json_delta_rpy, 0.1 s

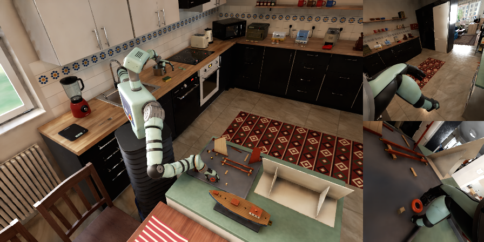R 238 -474 18, 2 -2 -100, 77 -63 3, 39, tips 14 15 104, 18 70 106, 3 62 104. L 401 403 437, 0 -57 -82, -100 0 0, 62, tips 13 -2 105, 20 -77 106, 5 -77 106. Base. Camera -304 -1223 1164, 35 73 -58, 88 -48 -7

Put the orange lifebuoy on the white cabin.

{"right": {"grip": 0.46, "thumb": {"thumb_x": -0.3, "thumb_y": -1.6, "thumb_z": -0.1}, "index": {"index_x": -1.0, "index_y": -2.9, "index_z": -1.0}, "middle": {"middle_x": 0.0, "middle_y": -4.1, "middle_z": 0.0}}, "left": {"grip": 0.78}}
